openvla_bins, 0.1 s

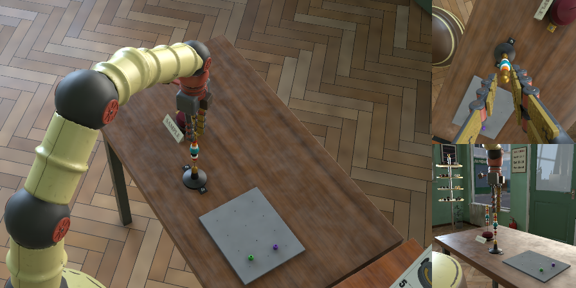R -60 -34 1718, -2 59 80, 46 -71 54, 22. Camera 1602, 2 -59 -81

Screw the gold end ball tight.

128 127 128 129 104 95 42
